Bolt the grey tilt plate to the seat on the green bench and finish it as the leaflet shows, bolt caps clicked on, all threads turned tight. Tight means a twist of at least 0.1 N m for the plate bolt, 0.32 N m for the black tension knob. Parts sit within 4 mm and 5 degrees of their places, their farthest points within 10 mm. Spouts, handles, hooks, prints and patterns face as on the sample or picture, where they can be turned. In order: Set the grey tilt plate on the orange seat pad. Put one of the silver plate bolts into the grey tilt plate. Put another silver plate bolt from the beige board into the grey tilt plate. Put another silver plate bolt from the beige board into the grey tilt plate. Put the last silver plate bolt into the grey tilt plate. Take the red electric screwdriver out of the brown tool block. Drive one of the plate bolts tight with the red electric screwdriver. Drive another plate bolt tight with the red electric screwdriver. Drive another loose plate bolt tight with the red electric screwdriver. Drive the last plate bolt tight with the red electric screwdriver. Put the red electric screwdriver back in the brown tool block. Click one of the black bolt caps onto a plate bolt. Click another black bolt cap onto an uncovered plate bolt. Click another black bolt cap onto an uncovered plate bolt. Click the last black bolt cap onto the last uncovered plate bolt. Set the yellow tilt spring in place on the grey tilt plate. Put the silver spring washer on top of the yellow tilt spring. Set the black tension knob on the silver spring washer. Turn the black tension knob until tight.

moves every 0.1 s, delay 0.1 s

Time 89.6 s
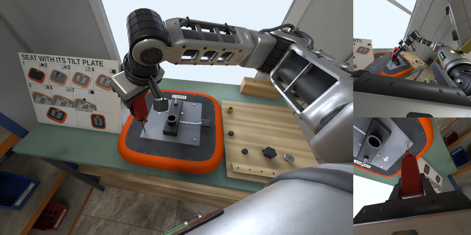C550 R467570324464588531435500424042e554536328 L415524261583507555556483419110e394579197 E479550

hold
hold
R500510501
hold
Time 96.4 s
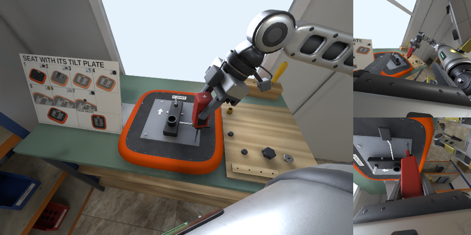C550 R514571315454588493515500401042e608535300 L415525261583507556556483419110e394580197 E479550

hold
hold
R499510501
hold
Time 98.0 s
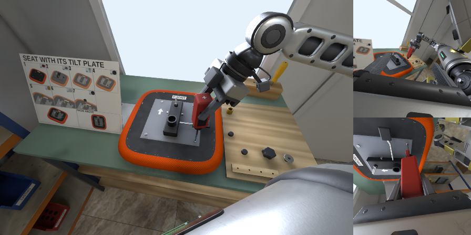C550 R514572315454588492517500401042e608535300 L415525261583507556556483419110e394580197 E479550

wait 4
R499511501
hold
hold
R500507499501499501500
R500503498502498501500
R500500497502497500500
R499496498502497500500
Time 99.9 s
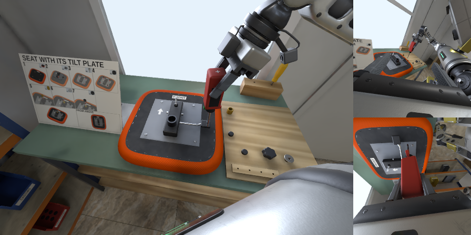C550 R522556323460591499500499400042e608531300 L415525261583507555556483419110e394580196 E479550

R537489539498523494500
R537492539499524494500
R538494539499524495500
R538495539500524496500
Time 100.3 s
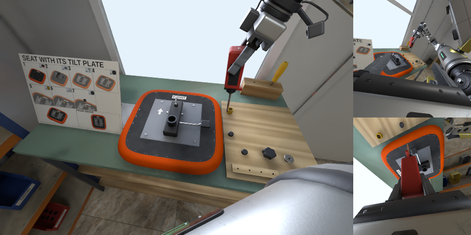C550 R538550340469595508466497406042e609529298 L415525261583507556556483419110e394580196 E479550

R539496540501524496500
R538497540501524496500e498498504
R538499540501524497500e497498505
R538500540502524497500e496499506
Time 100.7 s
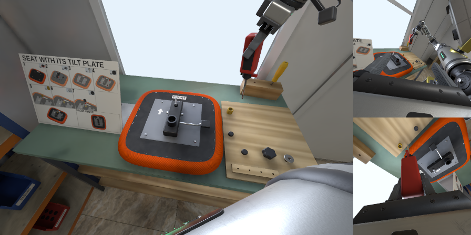C550 R555549357479596517435499424042e608529299 L415525261583507556556482419110e394580196 E479550

R539501540503524498500e495500507
R538502540504524498500e494500508
R538503540505524499500e493500509
R538504540506524499500e492500510
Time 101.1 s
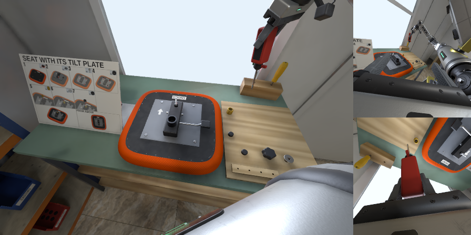C550 R571550374489596526412503452042e606529302 L415526261583507556556483419110e395580196 E479550

R538506540506524500500e490501512
R537508539506524501500e488500513
R537510539507523501500e487500514
R536513538508522501500e485501514
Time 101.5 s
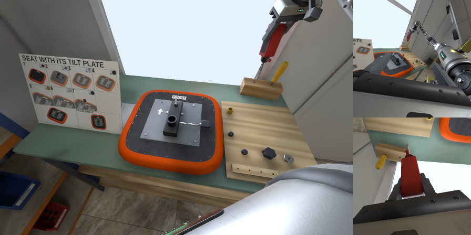C550 R587552391499594535401504487042e601529307 L415525261583507556556482419110e394580196 E479550

R532518534507520501500e484502514
R527521529507517501500e486502512
R518520519506513501500
R510518510504509500500
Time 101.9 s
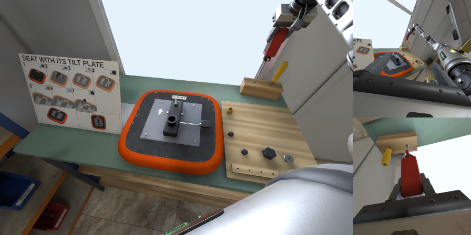C550 R601560406509590543402501517042e595529313 L415525261583507556556482419110e394580196 E479550

R504512504502504500500
R500505501501501500500
R499501500
R500499500
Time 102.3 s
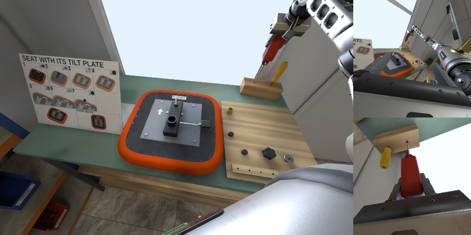C550 R604566409512588545403500525042e594531313 L415525261583507555556482419110e394580196 E479550

hold
hold
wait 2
R499499500
hold
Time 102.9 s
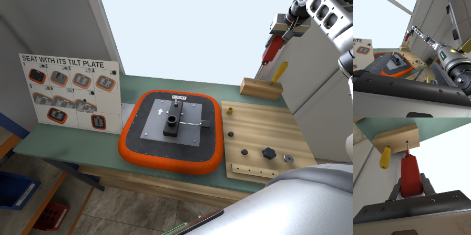C550 R604566409512588545403500525042e594531313 L415525261583507555556482419110e394580196 E479550

hold
hold
R500504499
R500509498
R501513498
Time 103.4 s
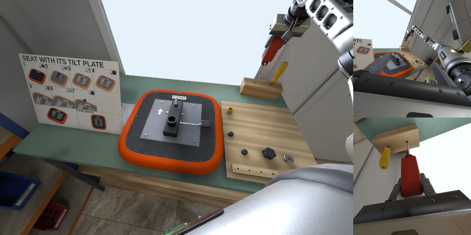C550 R604567409512588546403500525042e594532313 L415525261583507555556483419110e395580196 E479550

R500513499
R500508500
hold
hold
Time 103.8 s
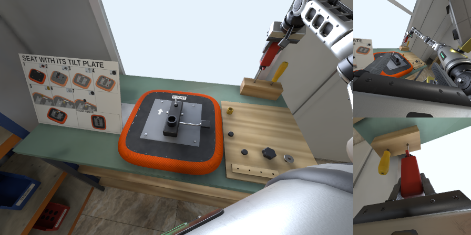C550 R604572409512588546403500525042e595534312 L415525261583507555556482419110e394580196 E479550

hold
R499510500
R499522500
R500528500
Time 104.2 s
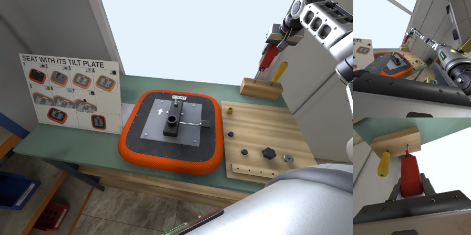C550 R604575409512588545403500525042e595535312 L415525261583507555556483419110e395580196 E479550

R500525499
R500518499
R500511500500500500529
R500504500
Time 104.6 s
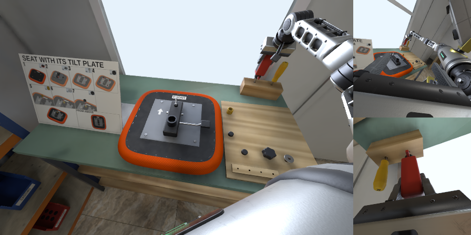C550 R604585409512588546403500525042e595539311 L415525261583507555556482419110e394580196 E479550

R500501499
hold
R500499499
R499491495
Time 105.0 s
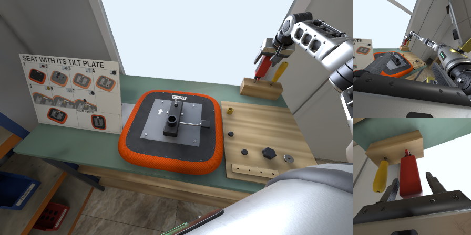C550 R604586409512588546403500525071e595539311 L415525261583507555556483419110e395580196 E479550

R497481490
R496472485
R495468482
R491472479499498500500
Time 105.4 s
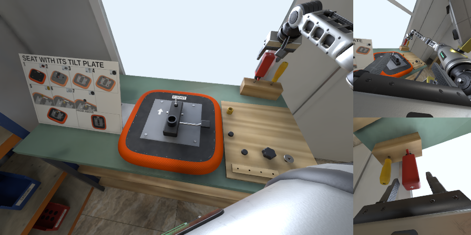C550 R603577404512588546403500526071e600537308 L415525261583507555556483419110e395580196 E479550

R486480476498496500500
R478490468498495500500
R471499461497494500471
R468508457497493500500
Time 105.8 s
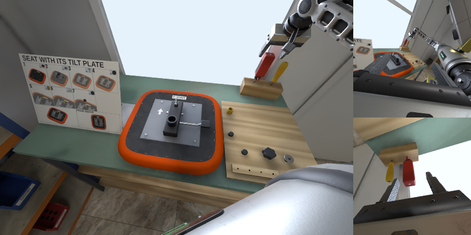C550 R595569391510589545402501520071e608534300 L415525261583507555556482419110e395580196 E479550

R468514457497492500500
R469517458497492500500
R470519458497493501500
R471522458497493501500
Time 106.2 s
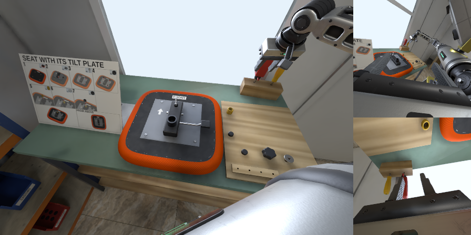C550 R582575372506590542400502509042e615530289 L415525261583507555556483419110e395580196 E479550

R473524458497493500500
R474526459497492500500
R475528460497492501500
R477530462498493501500
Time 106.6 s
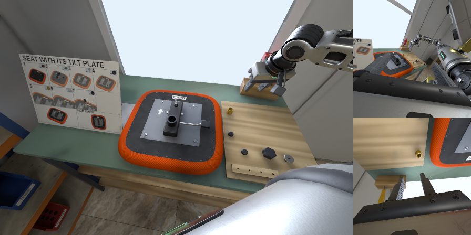C550 R570585354501592539400502497042e619526281 L415525261583507555556483419110e395580196 E479550

R478532463498493501500e502501496
R480536466498493501500
R482539471498492501500
R485542477498492500500
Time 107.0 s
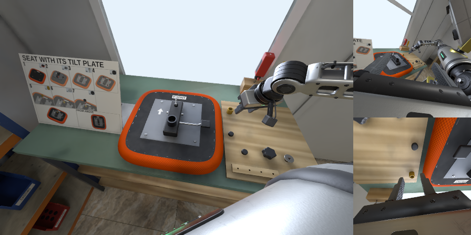C550 R561600338496593537401501487042e620525279 L415525261583507555556483419110e394580196 E479550

R489541483498493500500
R494534490498494501500
R498524496499495501500
R500514499
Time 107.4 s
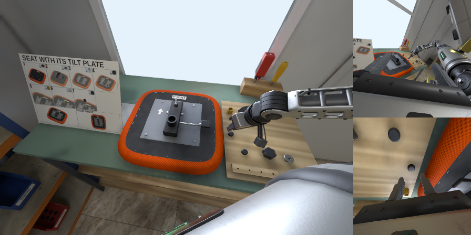C550 R557616332492594533403500477042e618530283 L415525261583507555556483419110e394580196 E479550

R500506500
R500502500
hold
hold
hold
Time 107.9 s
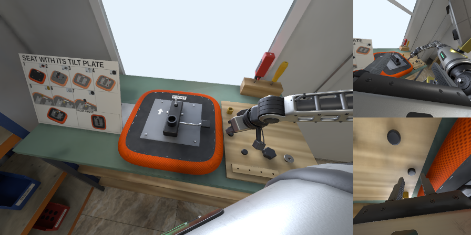C550 R557619332491594533403500475042e617531284 L415525261583507555556483419110e394580196 E479550

R499510501
R499518502
R499515502
R500507501
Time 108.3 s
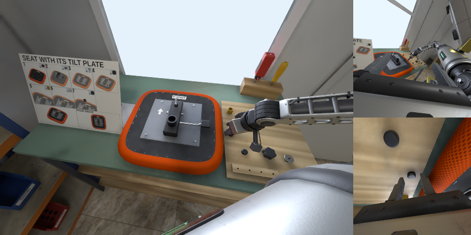C550 R557624332491594533403500476042e616534286 L415525261583507555556482419110e394580196 E479550

R500503499
hold
R500500500
hold
R500499500500500500460
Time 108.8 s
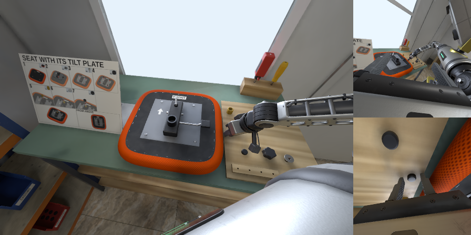C550 R557625332491594533403500475042e616535287 L415525261583507555556483419110e394580196 E479550

R500500500500500500460
R500500501500500500473
hold
R500499500
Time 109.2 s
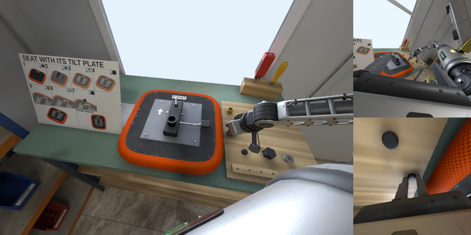C550 R557625332491594533403500475021e616535287 L415525261583507555556483419110e394580196 E479550

R500494500
R500487500
R499478500500498499500
R497469501500496499500
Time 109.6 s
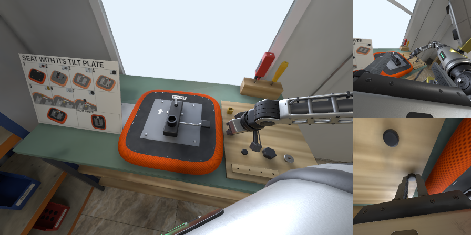C550 R557622332491594533403500476021e617533286 L415525261583507555556483419110e394580196 E479550

R493459505500496500500
R488454509499495500500
R482454513499494500500
R475458517500494500500
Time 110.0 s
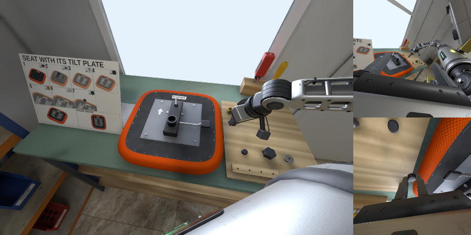C550 R554605335490594532405500469021e618529283 L415525261583507555556483419110e394580196 E479550

R469465522500494500500
R464471525500494500500
R460478527500494500500e473516540
R458484527500494500500
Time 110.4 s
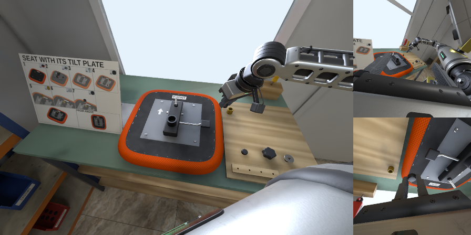C550 R541589343487594531408500461021e612535294 L415525261583507556556483419110e394580196 E479550

R456490527500494500500
R455496526500494500500
R454501525501494500500
R453505523501494500500
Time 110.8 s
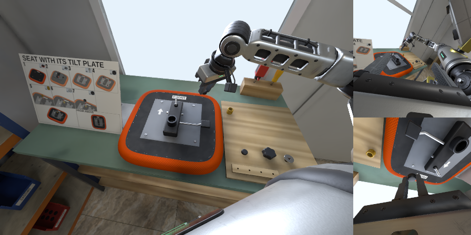C550 R521584355484595529412500452021e596541311 L415525261583507556556483419110e394580196 E479550

R452509521501494501500
R452514519501494501500
R454519516501494500500e459507515
R456524513501494500500
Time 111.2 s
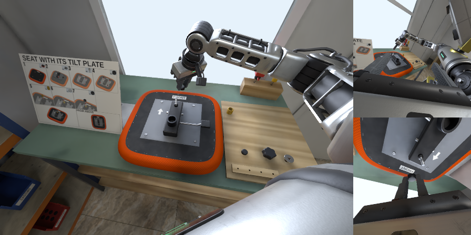C550 R498589365481594527418500443021e572546322 L415525261583507556556483419110e394580196 E479550

R460527510501494501500
R467529508501495501500
R479527505501496501500
R490523503500496501500
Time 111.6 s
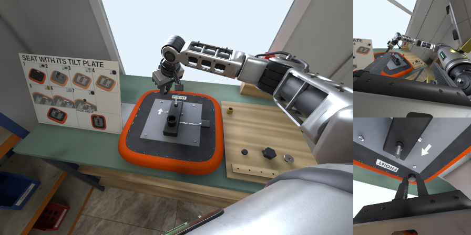C550 R483599368479594526422500437021e560550324 L415525261583507556556482419110e394580196 E479550

R497514501
R499507500
hold
hold
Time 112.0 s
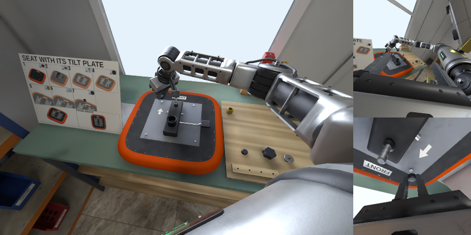C550 R480606369477594526425500434021e557553324 L415525261583507556556483419110e394580196 E479550

hold
hold
hold
R501501500
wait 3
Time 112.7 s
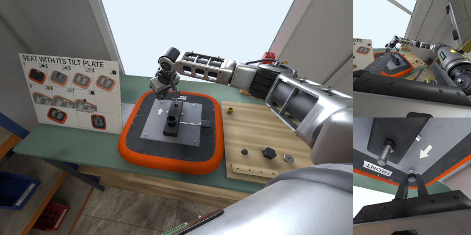C550 R480606369477594526425500434021e557553323 L415525261583507555556483419110e394580196 E479550

R500508500
R500515500
R500515500
R500510500
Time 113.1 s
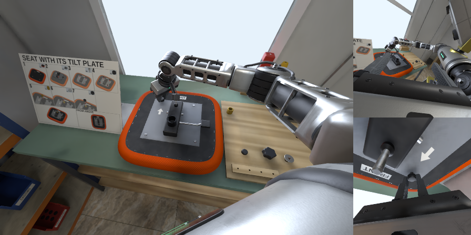C550 R480610369477594525424500434021e557554323 L415525261583507555556483419110e394580196 E479550

R500506500
R501504500
hold
R500503500
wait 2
R501506500
R501509500
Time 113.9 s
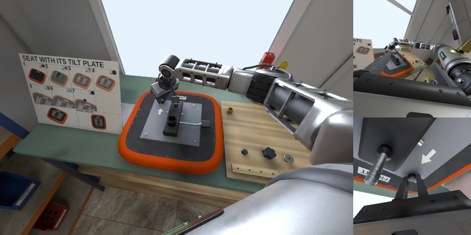C550 R480612369477594526425500434021e557555323 L415525261583507555556483419110e394580196 E479550

R501512500500500499500
R501514500
R501515500
hold
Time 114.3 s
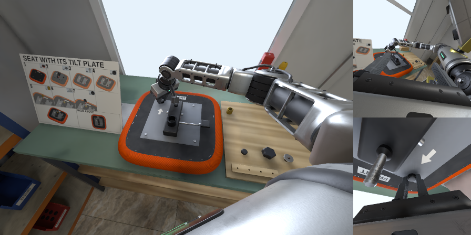C550 R479612370477593527425500434021e556556323 L415525261583507556556483419110e394580197 E479550

hold
R501518500
R501520500
R501521500
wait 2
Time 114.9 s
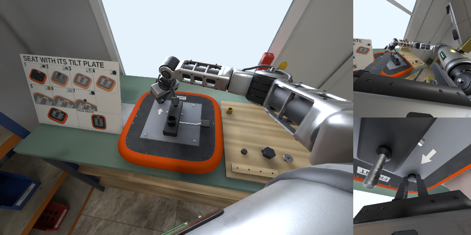C550 R479612370476593528425500434021e556556323 L415525261583507556556483419110e394580197 E479550

R501510500
R502502499
R501499499
hold
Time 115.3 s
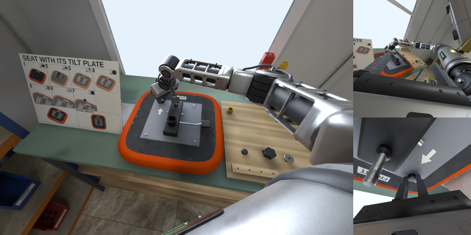C550 R480612369477594527425500434021e557556322 L415525261583507556556482419110e394580196 E479550

R500499500
hold
hold
R501496500e501494502
R501492500
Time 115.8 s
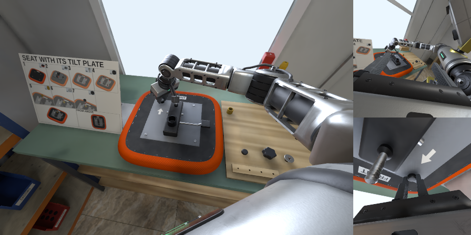C550 R480612369478594526425500434021e557556323 L415525261583507555556483419110e394579196 E479550

R500488500
R500488500
R500491500
R500495500
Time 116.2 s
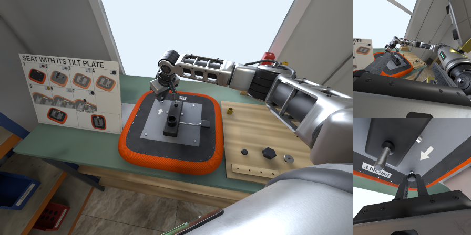C550 R480607369478594526425500434021e557553323 L415525261583507555556483419110e394580196 E479550

R499497500
hold
hold
hold
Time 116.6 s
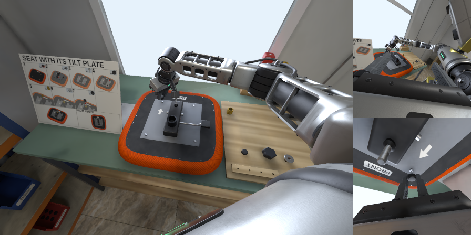C550 R480606369478594526425500434021e557552324 L415525261583507555556483419110e394580196 E479550

R500509500
R500517500
R500516500
R500510500
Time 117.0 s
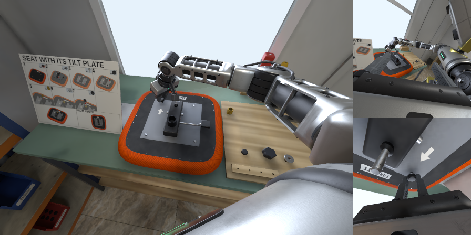C550 R480610369478594526425500434021e557554323 L415525261583507555556483419110e394580196 E479550

R500506500
R501504500
R501503500
hold
hold
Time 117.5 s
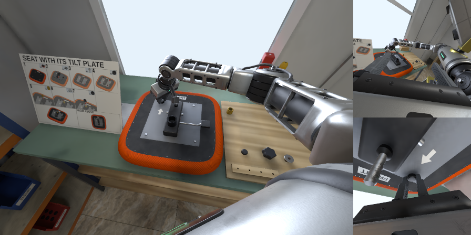C550 R480612369477594526425500434021e557555323 L415525261583507555556483419110e394580196 E479550

R501508500
R501513500
R501517500
R501520500
hold
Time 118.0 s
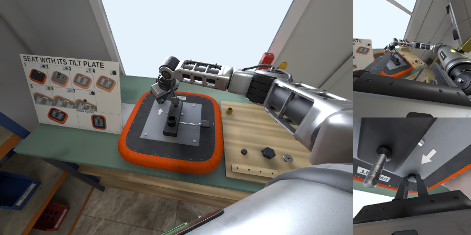C550 R479612370476593528425500434021e556556323 L415525261583507556556483419110e394580197 E479550

hold
R501523500
R501526500
hold
R501525500
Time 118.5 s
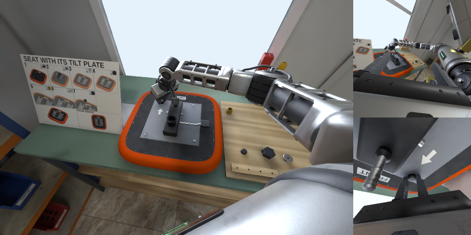C550 R479613370476593528425500434021e556556324 L415525261583507556556483419110e394580198 E479550

hold
hold
R501513499
R502503499
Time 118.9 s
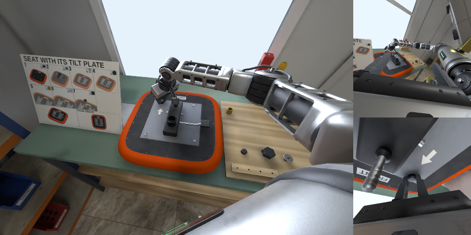C550 R479613370476593528425500434021e556556323 L415525261583507556556483419110e394580197 E479550

R501500499
R501499499
hold
hold
R501499499499500500521
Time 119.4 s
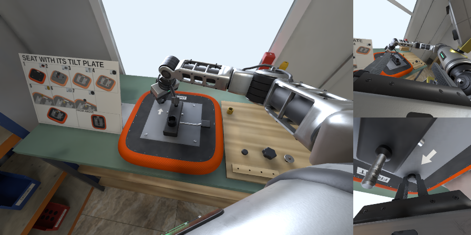C550 R480613369477594527425500434021e557556322 L415525261583507555556482419110e394580196 E479550

hold
hold
hold
R500499500
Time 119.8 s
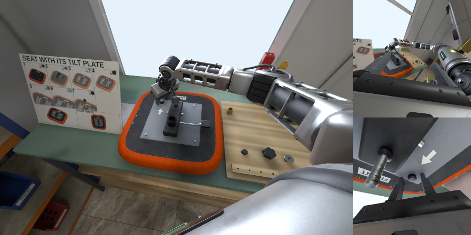C550 R480612369477594526425500434042e557556322 L415525261583507555556483419110e394580196 E479550

R500492500
R500484500
R500479500
R500476500
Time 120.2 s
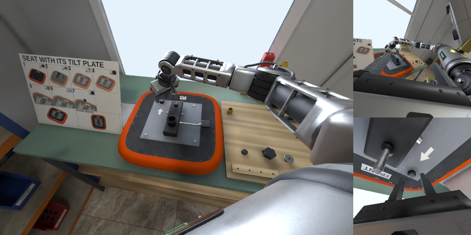C550 R480608369477594526425500434042e557554323 L415525261583507555556483419110e394580196 E479550

R500477500e502487504
R500481500
R500489500
hold
